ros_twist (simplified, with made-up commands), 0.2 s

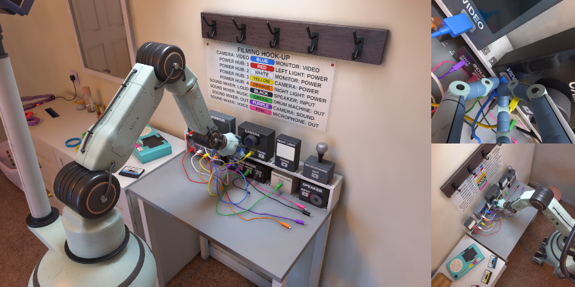R 646 16 150, 80 1 -61, 31 -87 38, 6, tips 0 -15 145, -1 -1 138, -14 9 146. Base. Camera -289 -666 863, 65 56 -51, 64 -77 -4

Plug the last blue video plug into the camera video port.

twist: {linear: {x: 0.001, y: 0.000, z: 0.004}, angular: {x: 0.00, y: 0.00, z: 0.00}}
gripper: {position: 0.004}
thumb: {thumb_x: 0.000, thumb_y: 0.000, thumb_z: 0.000}
index: {index_x: 0.000, index_y: 0.000, index_z: 0.000}
middle: {middle_x: 0.000, middle_y: 0.000, middle_z: 0.000}
cmd_vel: {linear: {x: 0.000, y: 0.000}, angular: {z: 0.00}}
